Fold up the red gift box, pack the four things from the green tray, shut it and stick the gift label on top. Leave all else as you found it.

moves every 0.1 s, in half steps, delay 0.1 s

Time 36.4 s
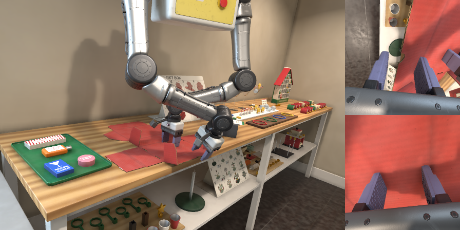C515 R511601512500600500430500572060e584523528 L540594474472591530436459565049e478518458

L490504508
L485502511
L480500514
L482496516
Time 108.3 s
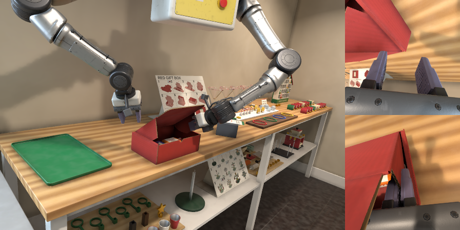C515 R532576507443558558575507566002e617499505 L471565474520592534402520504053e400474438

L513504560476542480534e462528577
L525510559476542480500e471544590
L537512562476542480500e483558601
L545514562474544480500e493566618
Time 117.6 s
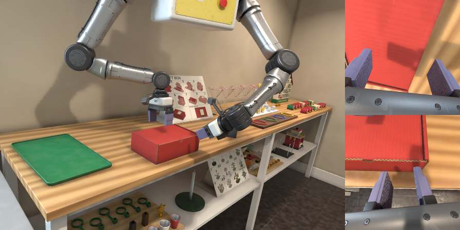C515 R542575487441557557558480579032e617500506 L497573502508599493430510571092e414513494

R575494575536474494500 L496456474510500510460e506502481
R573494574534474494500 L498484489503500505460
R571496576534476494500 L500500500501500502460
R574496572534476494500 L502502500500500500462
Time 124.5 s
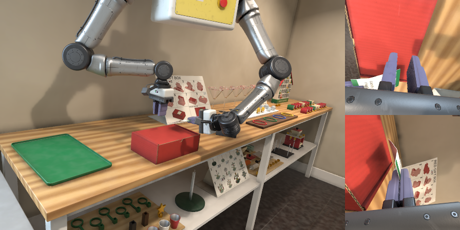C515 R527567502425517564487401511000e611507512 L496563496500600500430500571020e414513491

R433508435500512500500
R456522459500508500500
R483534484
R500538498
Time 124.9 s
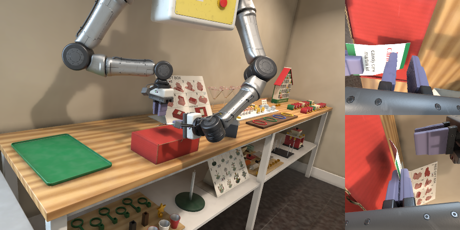C515 R513569489431517570489401512000e591509500 L496563496500600500430500571020e414513491

R503534497
R503532497
R503528497
R502518499
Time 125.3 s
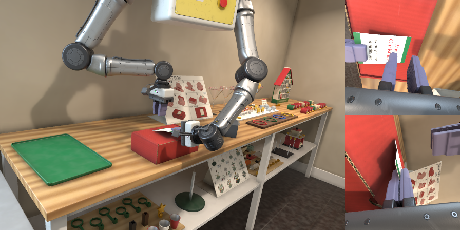C515 R513577488431517570489401512000e583511500 L496563496500600500430500571020e414513491

hold
hold
hold
L518540512
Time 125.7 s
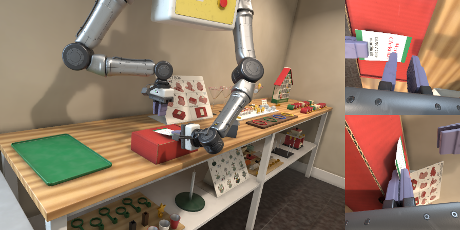C515 R513579488431517570488401512000e580512500 L496563496501600500430500571020e414513491

L532578522500500502500
L530584519
L516570510e525512514
L503550503e512506511
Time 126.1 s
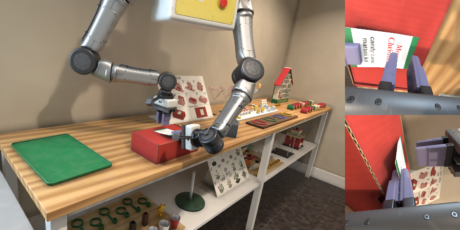C515 R514579488431517570488401512000e580512500 L501576500500600500430500571020e421517493

L500530502
L500516500
hold
hold
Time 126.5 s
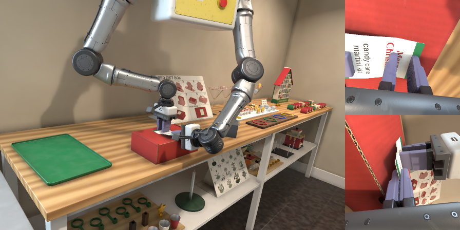C515 R513579488431517570488401512000e580512500 L501582500500600500430500571019e422517494

R500498500500500500512
hold
hold
hold
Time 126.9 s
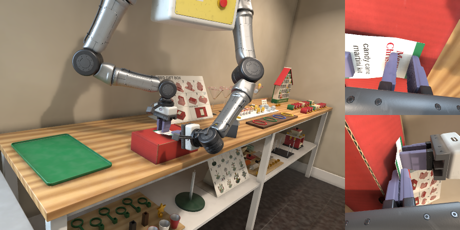C515 R513579488431517570488402513000e580512500 L501582500500600500430500571019e422517494

hold
hold
R504502499
R518500486
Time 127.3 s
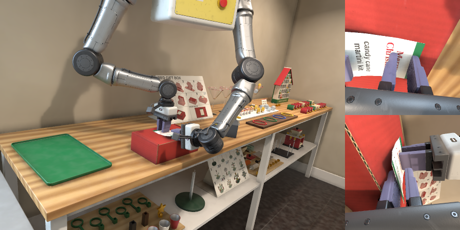C515 R513579488431517570488401512012e580512500 L501582500499600500430499571020e422517494

R534494469499500498500
R555482447
R566472437
R545476457
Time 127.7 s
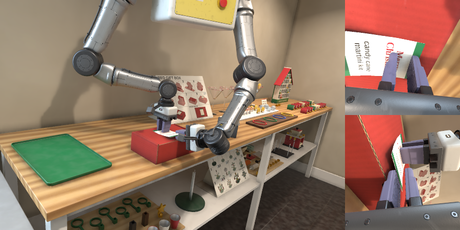C515 R519577481431518570488402513012e581510497 L501582500499600500430499571020e422518494

hold
hold
hold
L500496498
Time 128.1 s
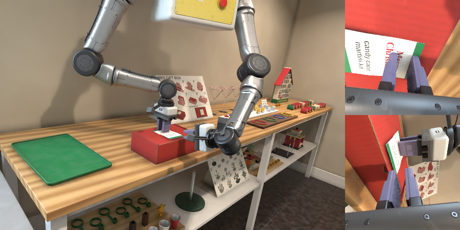C515 R525574476431518570487402513012e583507494 L501582500499600501430499571020e422518494

L508482494
L532478466
L556486445
L553506447e546518480
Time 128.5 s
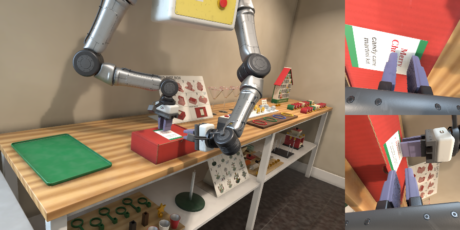C515 R525574476431518570488402513012e584507494 L504579497499600500430500571020e424518492

L532520468
L511524488
L503520495
L500512500
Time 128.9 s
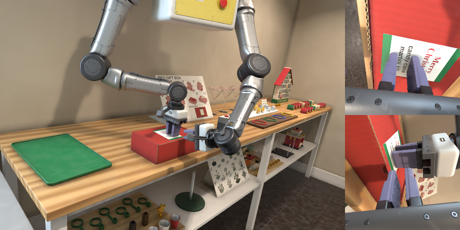C515 R525574476431518570488402513012e584507494 L512582489500600500430500571020e432521489

hold
hold
R528490521497500495540 L498486500
R556478544492500492540 L497460497500500500540
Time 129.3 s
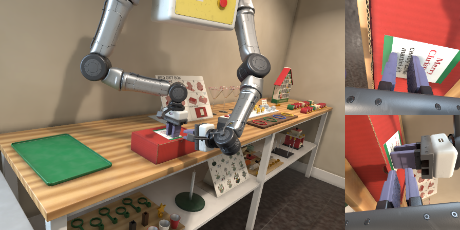C515 R525574476431518570487402513012e583507494 L512582489499600500430499571020e432521488

R577470557488498489540e639468540 L487446485
R575466558488498489540e628460542 L463450465
R577466559489500487540 L441458443e440470468
R578466561489500487534 L431464433e431462460
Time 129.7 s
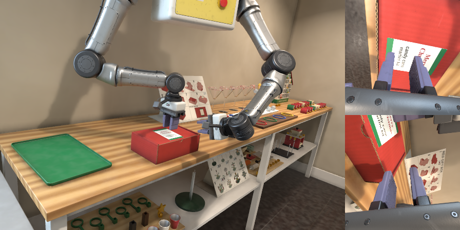C515 R540568488433530568479405521030e610502502 L507572484500600500430499571032e427519485

R580466562488500489500 L426466428e427448434
R578468561490500490500 L427468426e428438420
R558476544494500492500 L425468423498500500500e431426414
R526488520497500497500 L427468426e434418421
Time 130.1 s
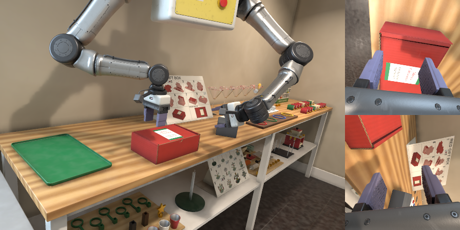C515 R557560501436541565471409529060e631491513 L491564468500600500430500571060e412508472

R501498502 L443476444e452438448
L475488474
L498498500
hold
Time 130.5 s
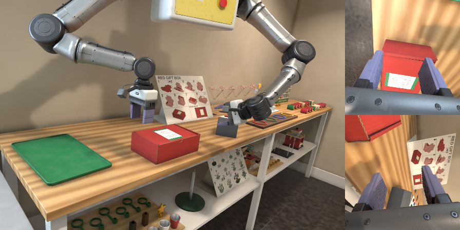C515 R559560502436542564470409530060e635489516 L482560459500600500430500571060e402496461

L498502500
R500500500
hold
L500502500
hold
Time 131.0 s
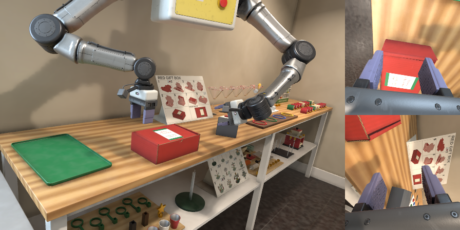C515 R559560502436542564471409530060e635489516 L482560459500600500430500571060e402496461

L500502500
hold
hold
hold
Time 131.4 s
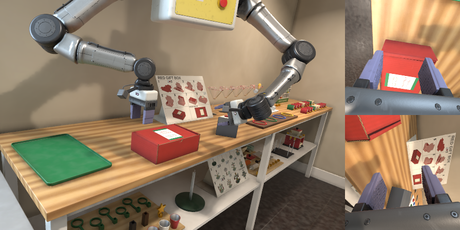C515 R559560502436542564471409530060e635489516 L482561459500600500430500571060e402496461

hold
hold
hold
hold
